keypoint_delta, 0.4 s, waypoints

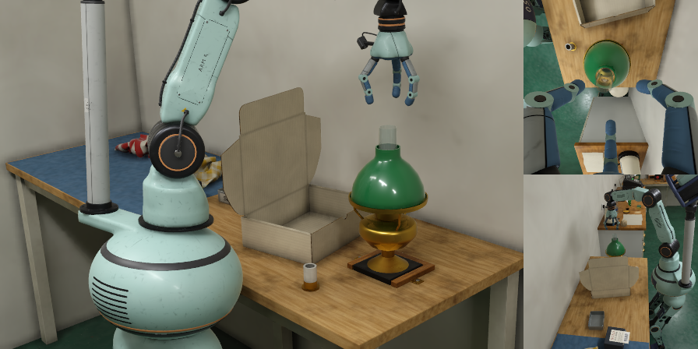R 276 383 1696, 0 100 0, 99 0 16, 83, tips 0 -50 147, 43 25 147, -43 25 147. Base. Camera 1592, -2 31 95, 100 5 0

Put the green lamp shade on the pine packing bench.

R492543493504499500495500499t500500500i500500500m500501500 B500500500
